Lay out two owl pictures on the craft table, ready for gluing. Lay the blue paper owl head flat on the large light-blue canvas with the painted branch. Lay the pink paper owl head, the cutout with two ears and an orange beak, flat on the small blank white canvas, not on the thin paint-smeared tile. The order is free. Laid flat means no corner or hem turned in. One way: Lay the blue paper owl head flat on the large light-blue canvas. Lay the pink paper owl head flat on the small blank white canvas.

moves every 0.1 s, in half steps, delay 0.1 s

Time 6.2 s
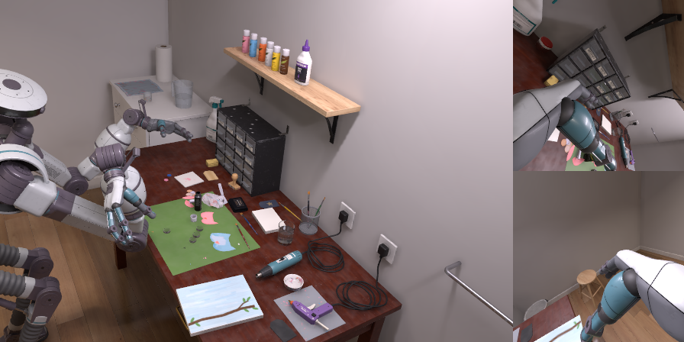C530 R428715536565571474467497406119t521486652i530630654m506630655e402786613 L427737738558506419423470443119t521513652i530370654m506370654e301809735

hold
Ri499500500m500498500
Ri497500500m500476498
Ri494500500m501446482
Ri493500499m502433454
Rm502452448
Rm502479463
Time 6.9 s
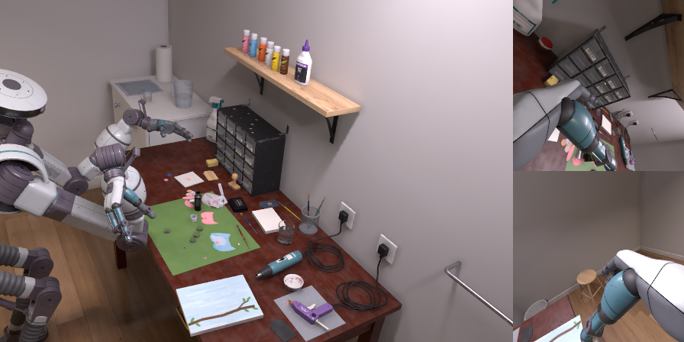C530 R428715536565571474467497406086t521486652i523626654m507559613e402786613 L427737738558506419423470443119t521513652i530370654m506370654e301809735

hold
Rm501498492
Ri499499500m500500494
R509490489496498500500t500503501i499496500 Lt500497501i500503501m500504500
R522474470488498501500t500507501i500493500 Lt500493501i500507501m500507500
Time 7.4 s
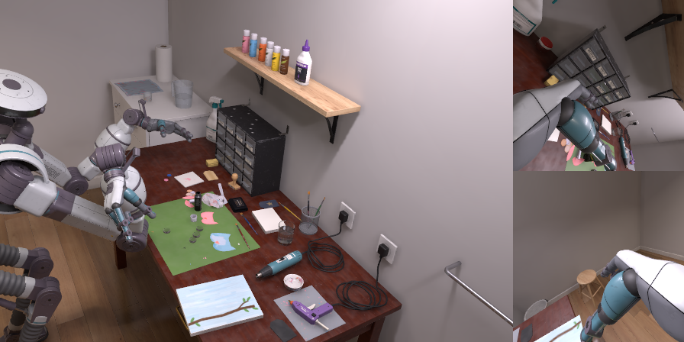C530 R428715536565571474467496406082t521486652i522623655m509554594e402786613 L427737738558506419423470443119t521513652i530370654m506370654e301809735

R535460450480498500500t500510501i500493499 Lt500490501i500510501m500510500
R544452436472498499500t500511501i500493499e513506431 Lt500489500i500510500m500511500
R548458431467500496500t500510500i500493499e500524421 Lt500490500i500510500m500511500
R549470434463502495500t500510500i500492500e480546421 Lt500490500i500510500m500511500
R547486442461502489500t500511500i500490500e457564429 L487500494505500502500t500489500i500510500m500511500
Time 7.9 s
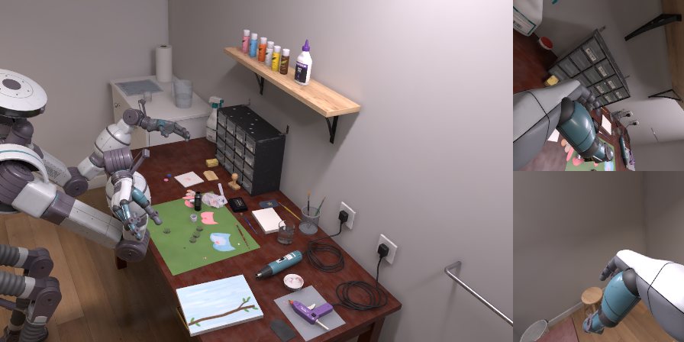C530 R438705521566564460468476408061t522501653i522610655m508555593e405786600 L427737738558506419423470443092t522498653i530386655m506386654e301809735

R543498453461502485500t500511500i500489500e438578433 L466496487513502506500t500489500i500510500m500511500
R536512463462500481500t500511500i500489500e422586439 L444492479521504507500t500489500i500511500m500511500
R533522475465496480500t500510500i500489500e407588444 L432488472528506510500t500489500i500511500m500511500
R531532485467492477500t500510500i501489500e396588448 L428484466532508512500t500490500i500511500m500511500
R527540492469488475500t500509500i501489500e386584452 L430482460536508514500t500491500i500511500m500511500
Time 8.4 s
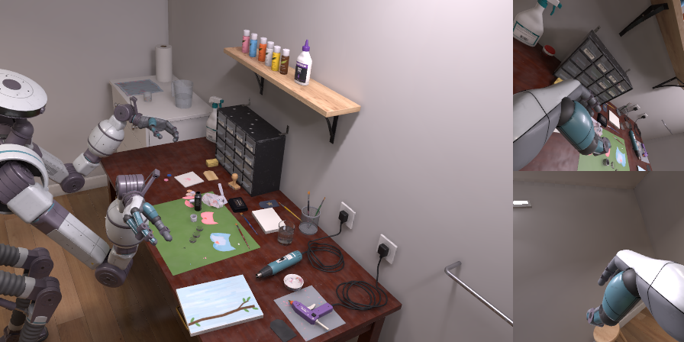C530 R448705510572540443463453420036t522517653i522594655m508555593e390805584 L415736733555523420423475441058t522482653i530403655m506403655e295808741

R524550500473484477500t500510500i501489500e381580458 L439482455536510514500t500491500i500511500m500511500
R519552506476478476500t500510500i501490500 L448478455536512514500t500491500i500511500m500511500
R515558511479474478500t500510500i501495500 L458478451536514514500t500490500i500506500m500505500
R510562513486470478500t500510500i500496500 L466478448536514514500t500490500i500506500m500505500
R504564515491468481500t500508498i501491498m500500499e375542447 L479478445534516513500t500498499i500505499
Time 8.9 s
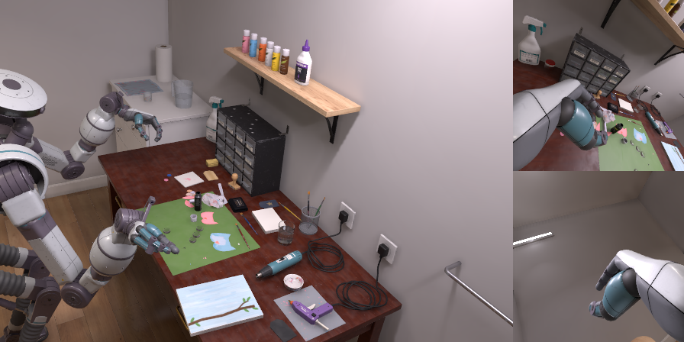C530 R454716511587511451466443425015t522532654i523580655m508555593e360824573 L401732721544553427420486441030t522468653i530418655m506418655e291797755

R500564515497464483500t500500499i500499500m500499500e370530423 L488478442534516513500t501488497i500513497m500507498
R494562513502464486500t500501500i500501500e372518413 L499478438534516513500t500499500i500501500m500502500
R491562511508464486500t500505499i500497499m500500499e380508421 L509480434534518513500t500498500i500501500m500501500e556408542
R488560512511464490500t501516496i502485495m500500496e386498421 L522486431531520514500t500492498i500504499m500503499e558400541
R484558511515466491500t500500501i500502501m500501500e393490426 L533488431531520514500t500502500i500498500m500499500e563390536
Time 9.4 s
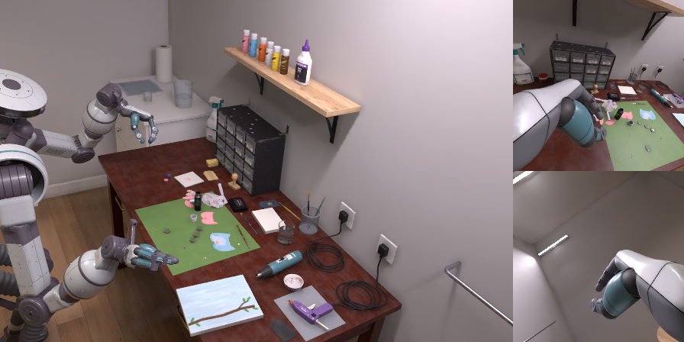C530 R454732516598498480482447417004t522539652i524574654m508554592e328831557 L399729706527577442414493450018t522461652i530424654m506422654e303779765

R484554506518468493500t500500501i500502501m500500501e406490445 L545494424529520513500t499503501i500496501e573394519
R483552503522468494500t499492502i498510503 L557500420530520511500e577390508
R483550503526470496500m500500501 L567508418528522510500t500502501e586414483
R483546503527472499500 L576514418526524509500e595438459
R484544502530474500500 L580522417522522510500e595460444
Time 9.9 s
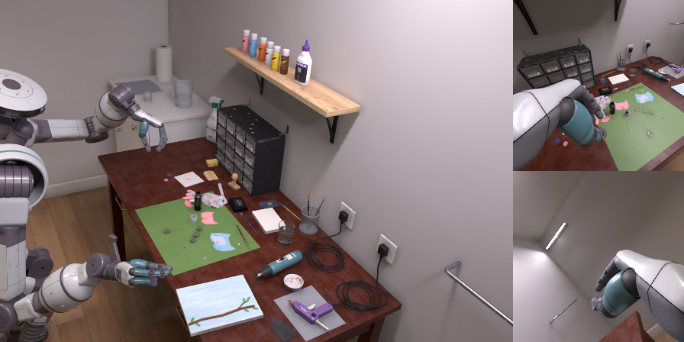C530 R450745519599492507504465407007t521539653i523577655m508555592e305828546 L411729687509592462406494466021t521463653i530422655m506421654e323752768

R486542498532476501500 L584528419519520506500e586470440
R486540498531480503500 L584534423517520505500
R487538499533482504500 L584538428515520505500
R489538500534484506500 L583542432514518504500e561478442
R491536500534484506500 L582546433512518503500e551458455
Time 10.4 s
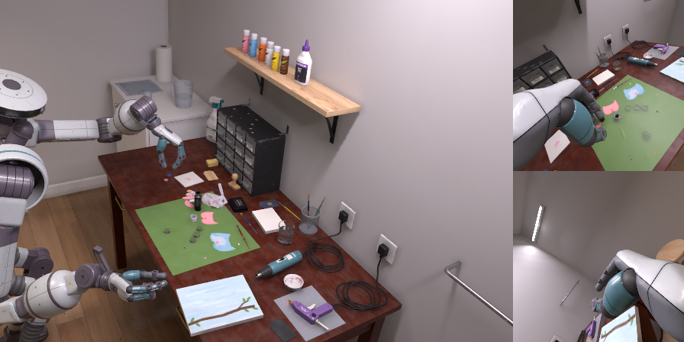C530 R446756520596488525524496403008t521538653i523578655m508555593e290824538 L434739666495598479402491484021t521463653i530422655m506421654e348742749

R493534501534486508500 L581550435513518501500e547462453
R493536501535486509500 L580554437511516500500e548480440
R496538505536488512500 L579560439508516501500
R498538505536490514500 L579562441506516501500
R498536510534490513500e484482471 L578564443507514499500
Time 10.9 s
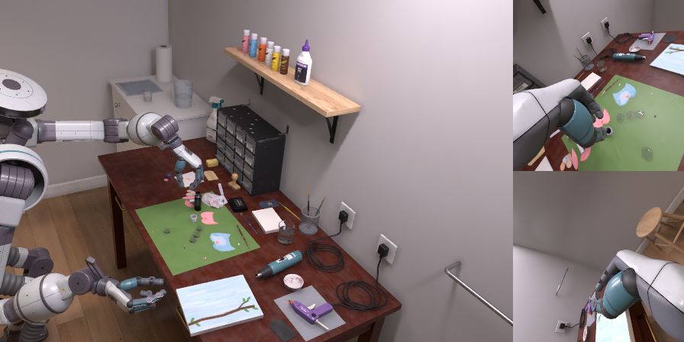C530 R445765521594486531534526410008t521538653i523578655m508555593e284821533 L452751652489599489401489497021t521463653i530422655m506421654e358736737

R497536512533490515500 L576566442507514499500e537500431
R498538514534490517500 L573568443507514499500e535470441
R498540519533490519500e496490485 L574570445505514498500e532446447
R498540523533490519500e502498496 L572568451503514497500e531436444
R497540527532490521500e502496490 L569570452503512499500e531450435
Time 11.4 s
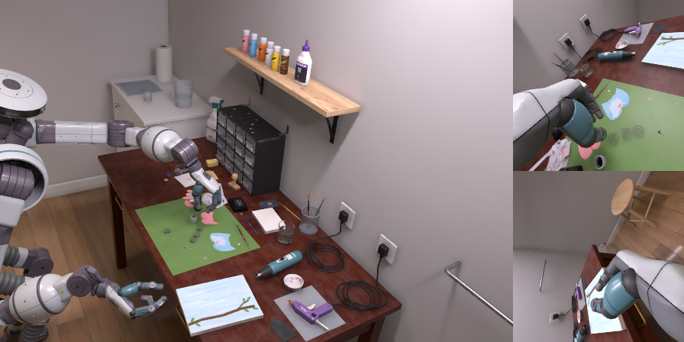C530 R444775525593488535536556425008t521538653i523578655m508555593e282817528 L471769637487599498401487509021t521463653i530422655m506421654e368731720

R495536526529492519500e503490479 L563566456503510497500e527482429
R496530524525492518500e502488477 L555560459502510496500e521510428
R496526524521492516500 L546554466501510498500
R496524524517492516500 L539546471501508498500
R496518518512494512500 L527534479
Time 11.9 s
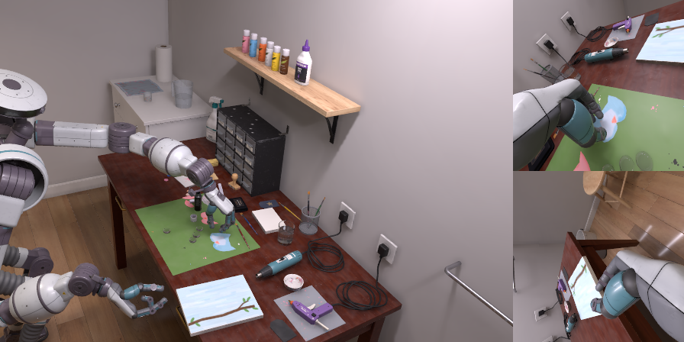C530 R443783532592493539530577444008t521538653i523578655m508555593e282816526 L485784628486599503403485518021t521463653i530422655m506421654e374726701

L514516489
L503504497499500497500
hold
hold
R497506507505498504500 L497508497
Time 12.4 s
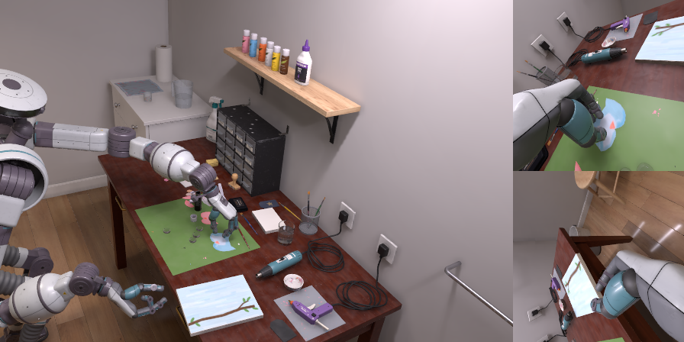C530 R443785534591495541528581448008t521538653i523578655m508555593e283815524 L487787626487599503403487519021t521463653i530422655m506421654e375728695

R493516521512494512500 L495520496
R490522533517490516500 L493526495
R489526539520488520500 L495526496
R485526544521488522500e508484471 L496522498
R481526548522486525500 L498520499
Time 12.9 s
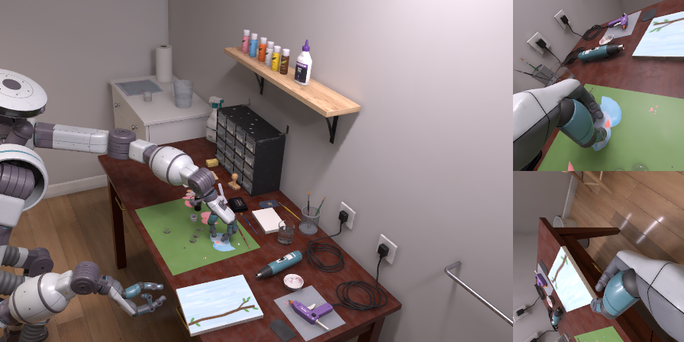C530 R441790541588500547521589461008t521538653i523578655m508555593e283814522 L486792624487599503403487520021t521463653i530422655m506421654e375731696

R477526551521482527500 L500512500500502500500
R474524554519480526500
R472522553519480526500
R470516552517480525500
R470512548514480524500 L497508501i501498500
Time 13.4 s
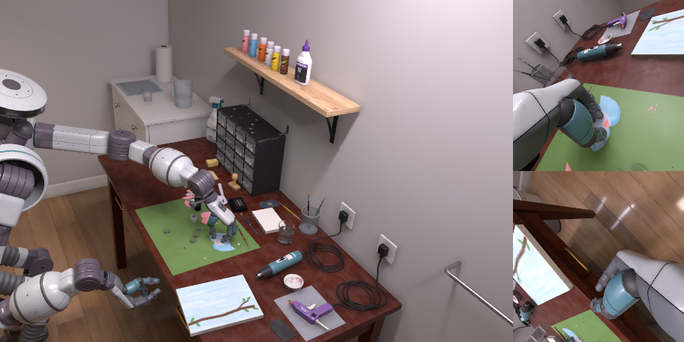C530 R433797557578509562503598482008t521538653i523578655m508555593e286810514 L486793624488599502403488520020t521463653i530423654m506421654e375732696

R472510542513482521500
R476506535510484517500
R481506529509486515500 L500508500i500499501
R487504520505490509500
R494502508
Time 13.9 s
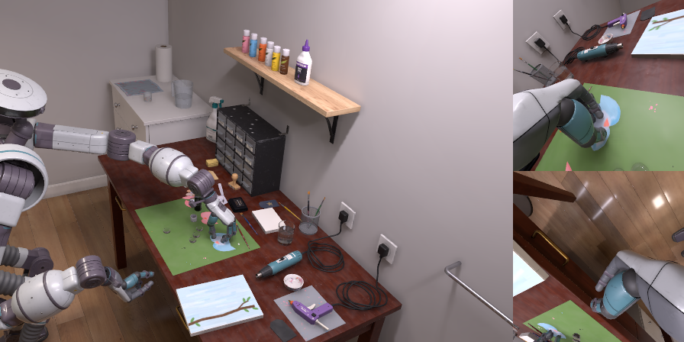C530 R427798566569514571491599490008t521538653i523578655m508555593e289807510 L486793625488599502403488520021t521463653i530422654m506421654e375732696

Li500498501
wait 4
R502502501
Li500497500
hold
Li500497501
hold
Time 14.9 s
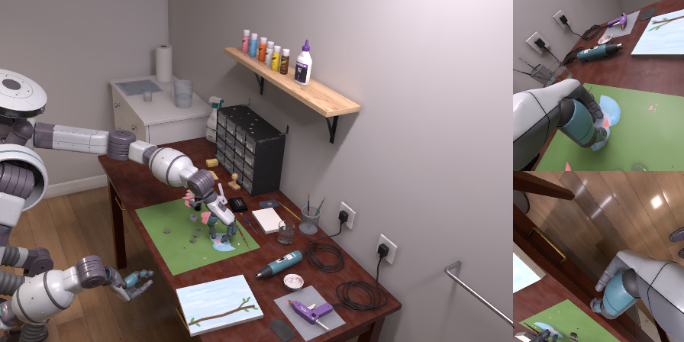C530 R427799566568514572491599489008t521538653i523578655m508555593e289807509 L486793624488599502403488520021t521463653i530422654m506421654e375732696

R502500501 L499508497
R507500503 L499508488
R511500505 L496508474i501497501
R516500507 L489508456e503496477
R518498508 L479508443i501496501e504496476
R518498508 L468510433e503500479
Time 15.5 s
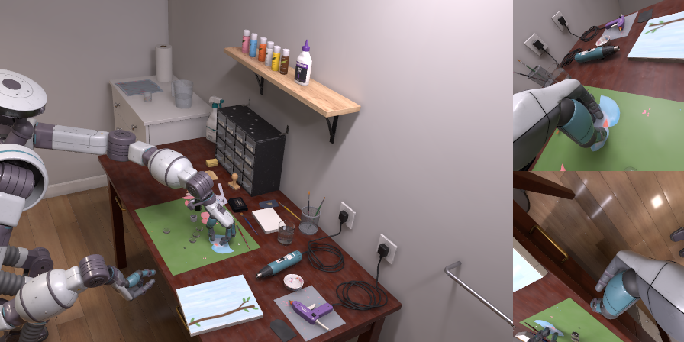C530 R429798568568514572491599489008t521538653i523578655m508555593e291807509 L485793619488599502403488520020t521463653i530422655m506421654e375732694

R516500509 L456510430i501496501e501504487
R512500507 L447510433e500506496
R509500504 L438512438501504503500e499506502
L432512441e497508507
L428514446500504504500i501501500e496510509
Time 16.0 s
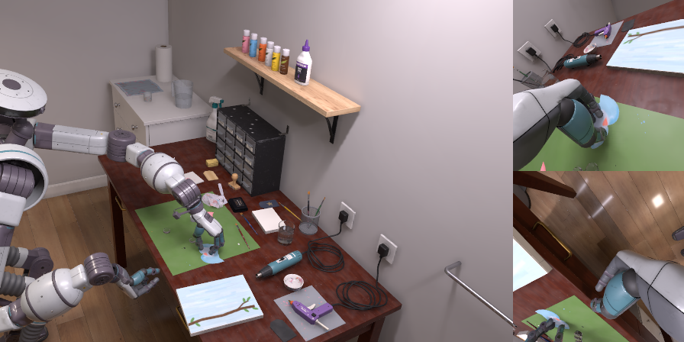C530 R432798569568514572491599489008t521538653i523578655m508555593e296808509 L473793604489599503403489521023t521463653i530418655m506421654e375731693

L427514448500504504500e497508507
L426516450500506504500i501504499e498508505
L424516449i501505499e500506500
L423516451i501506499
L425514452502504505500
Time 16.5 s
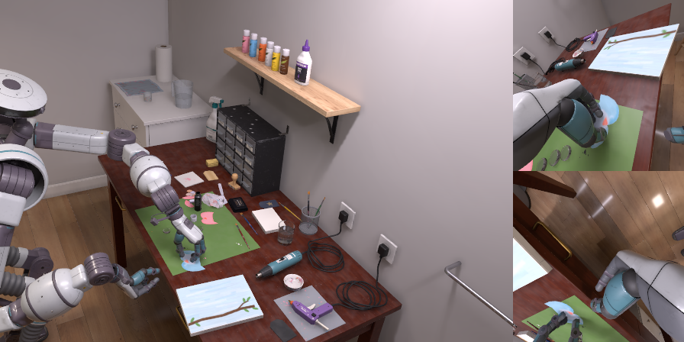C530 R432798569568514572491599489008t521538653i523578655m508555593e296808509 L455793592490599502403490522023t521463653i530418655m506421654e375732696

L426514454i501506499
L432514457e500506489
L438514462i501505499e500504489
L448514468i500504500e500504489
L455514473e500506489
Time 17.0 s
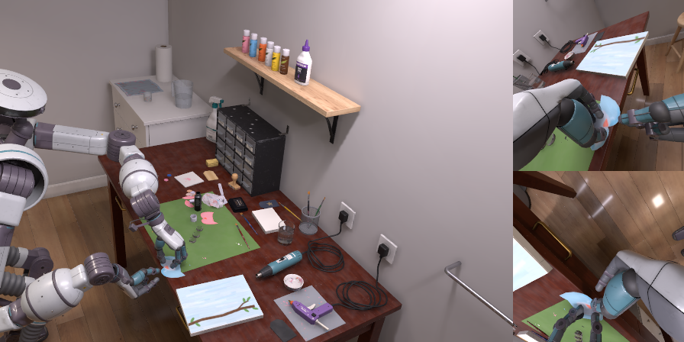C530 R432798569568514572491599489008t521538653i523578655m508555593e296808509 L439793583490599503403489523020t521463653i530422654m506421654e375733695

L466514478e501504494
L474514484
L486512492
L492512494500502504500i501498501m500500501
Li501497501
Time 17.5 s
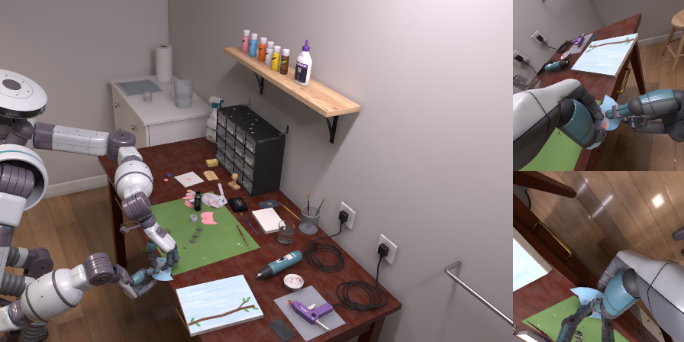C530 R432798569568514572491599489008t521538653i523578655m508555593e296808509 L434793580489599503404489524018t521463653i530426654m506421654e375733694

Li500495501
Rt500501500i500498500 Li500494501
Rt500504500i501495500 Li500493502
hold
Rt500504500i501495500 Li500492502
Rt500503500i500495500 Li501491502
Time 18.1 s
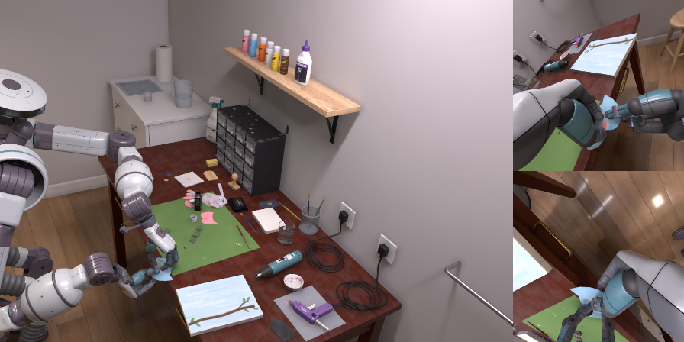C530 R432798569568514572491599489002t521541653i524573655m508555593e296808509 L433793580488599503404488524019t521463653i530426654m506422654e375733694

Rt500503500i500495500
Rt500503500i500495500 Li501490502m500499501
Rt500503500i501495500
Rt500503501 Li500489502
Rt500503501
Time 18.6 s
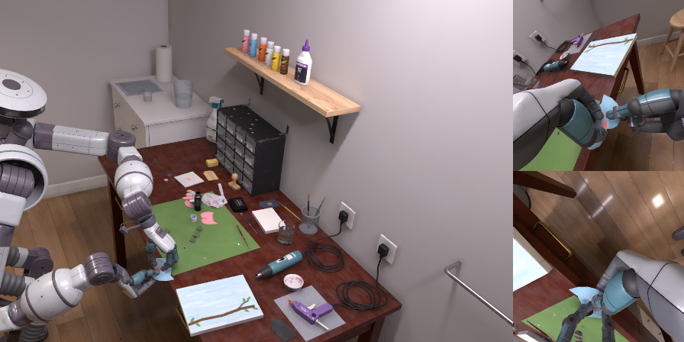C530 R432798569568514572491599489000t522546653i525567656m508555593e296808509 L433793580488599503404488524020t521463653i530424654m506421654e375733694

Rt500504500i501496499 Li500489503
R502500501t500507499i501495498
Rt500507499 L500508500
Rt500505498i500494498 L501496503i501489503
Rt500508497i501489497m500500497 L503478508
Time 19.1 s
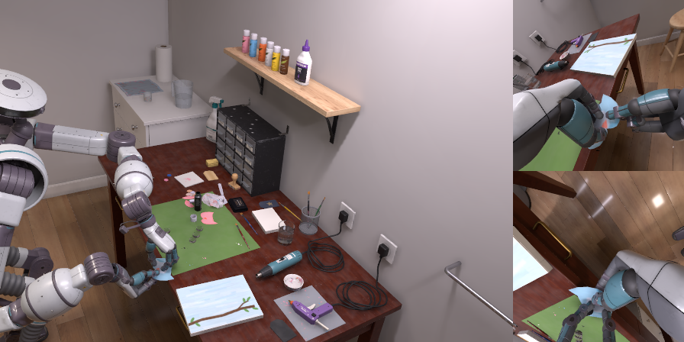C530 R432797569568514572491599489000t521548654i525568656m508555593e296808509 L433793580488599503404488525021t521463653i530422655m506420655e375733694

Rt501511496i502486496m500499496 L506460527
R500496500 L506450546i500503499m500501499
R500482500i502488496m500500496 L509450569i499508498e490472557
R502466501m500500496 L509454578i499508498e487470564
R504448502m500500496 L513458576
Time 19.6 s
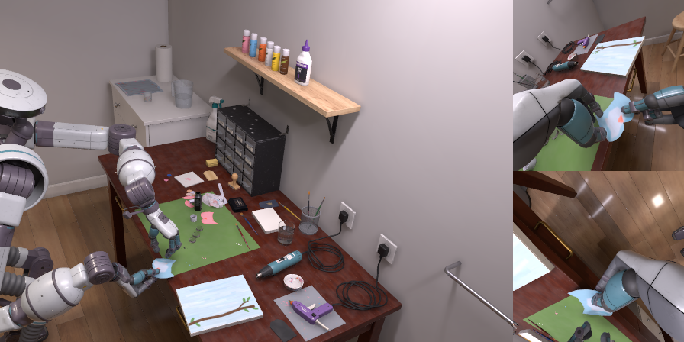C530 R433795569568514572491599490000t521546654i525565655m508554587e297808508 L435782591488599503404488524022t521463653i530418656m506421654e374729702

R508436506m500500496 L508464565
R517438510m500500496 L508470556
R525450513m500500496 L507476544
R523464512m500500497 L503486532
R517478510m500501497 L504490521
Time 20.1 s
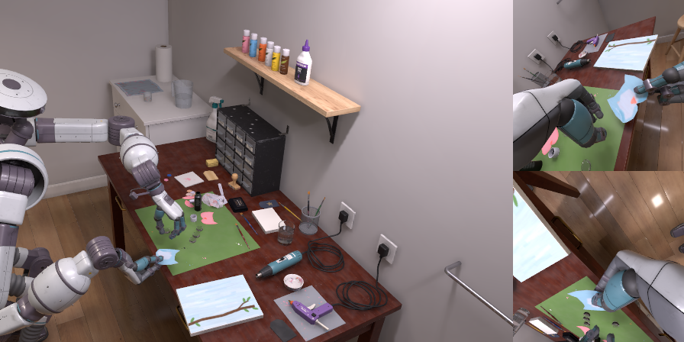C530 R436781571568514572491599489000t521546654i525565655m509554581e309805504 L437774606488599503404487524021t521463653i530421655m506422654e370724715

R508490506
Rm500501499 L501498503
hold
hold
R510494493499500502500 L505500513500498500500
R523486484496500505500 L514502528e495488517
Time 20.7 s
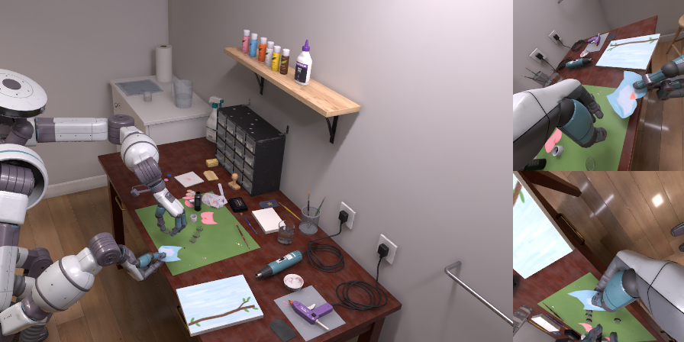C530 R438779572568514572491599490000t521546654i525565655m509555579e313804503 L437773608488599503404487524021t521463653i530421655m506421654e370724717

R538478473492500508500 L526502549500496500500e489478530
R549474463490498509500 L537502565500494500500e486480536
R563472451488498512500 L543502580500492500500e482492540
R571474444485498513500 L548506589500490500500e479504543
R577476440485500513500 L551504592500490500500e481500538
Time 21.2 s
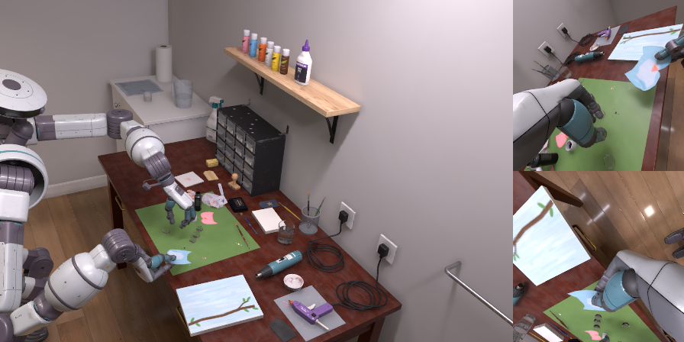C530 R450773563565525571483597482000t521546654i525565655m509555579e328795495 L446774623488599503403487519021t521463653i530421655m506422654e367721724

R578482438484500512500 L550506594500492500500e482500536
R579486439484500512500 L550504594500492500500
R579492439484500512500 L550504594500492500500
R578500438485500513500 L550504594500490500500
R577504440485500513500e557420479 L549508592500492500500e488502523
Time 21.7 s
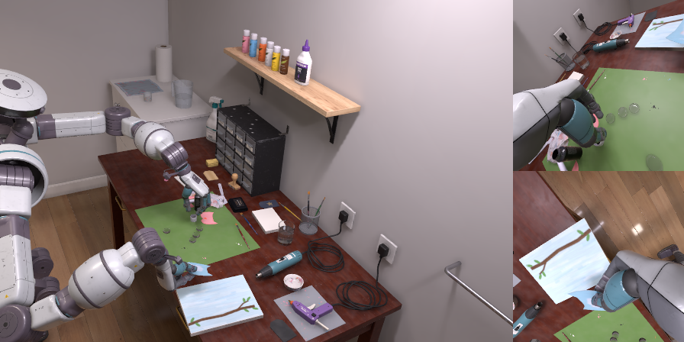C530 R470770547561542568472591469000t521546654i525565655m509555579e348776486 L459775647487599502402487512021t521463653i530421655m506421654e362722734

R570512446486500511500 L544516583501494498500e487506520
R560518452487500510500 L538528572501496498500e489512515
R548524460491500505500 L525542548e495522507
R541528466495502502500 L515546526e497522503
R529534474 L505542509
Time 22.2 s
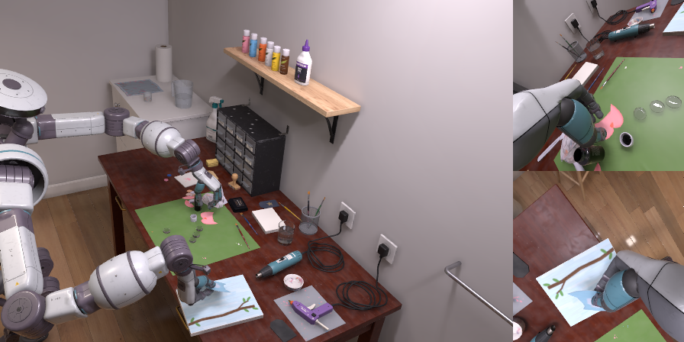C530 R487775533556553564465585460000t521546654i525564655m509555579e361758483 L469784665487599501401487508021t521463653i530421655m506421654e359726738

R521532483 L503528503
R513526490 L499514502
R508518492
R503510497
R500504500500500500500
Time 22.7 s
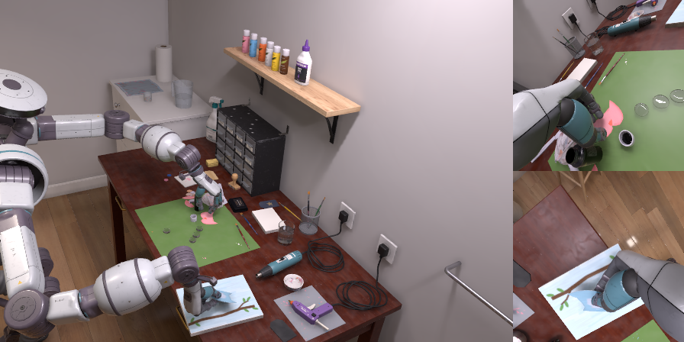C530 R490781530556553563465585460000t521546654i525564655m509555579e362758483 L469788666487599501401487508021t521463653i530421655m506421654e359728738

hold
hold
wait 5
Rt501512496i502491497m500500501 L500508500
Rt500505498i500499499m500499506 L501516498
Rt500498499i498511501m500501509 L501522498
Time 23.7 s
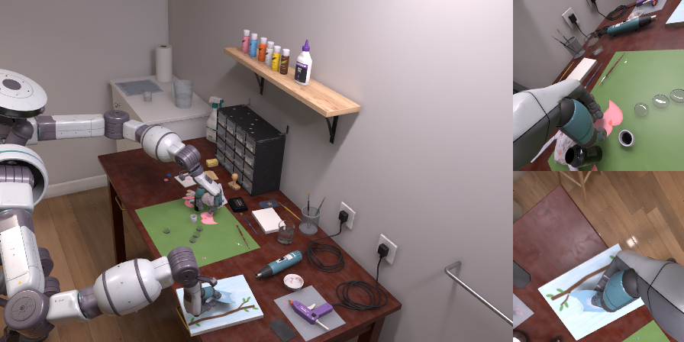C530 R490781530556553563465585460000t521546654i525565655m509555579e362758483 L469788666487599501401487508021t521463653i530421655m506421654e359728738

R498500499t500495499i498513500m500499512 L502522501
R491498491t500493500i499510500 L500520500
R482496481t500495500i500504499 L500516500
R473496468t500498500 L498512499
R466498459i500499500 L500510500
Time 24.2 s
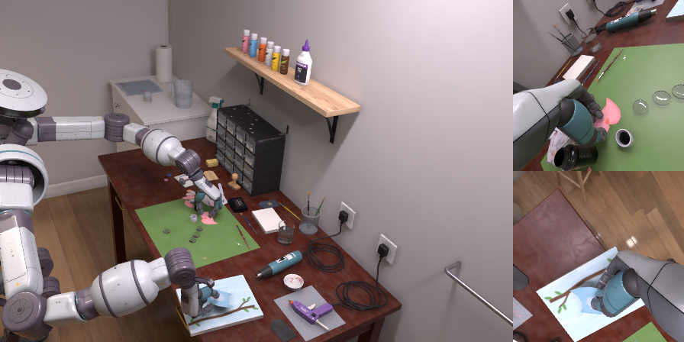C530 R488781527556553563465585460004t521540653i524576655m509554592e360759483 L470793666487599501401487508021t521463653i530421655m506421654e359731737

R467498461
R474498469
R486500483 L497510501
L497510501i501499500
hold
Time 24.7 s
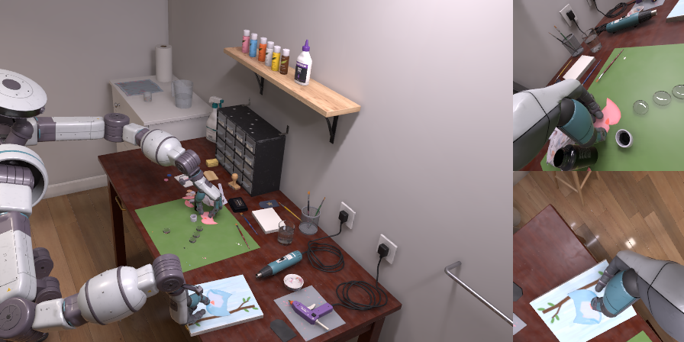C530 R481780520556553563465585460004t521540653i524575655m509554593e353765483 L470793665488599501401488508021t521463653i529422655m506421654e359732737

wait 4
Li500499501
hold
hold
R492498494t500498500i499503500 L507510490
R476496485 L513508480
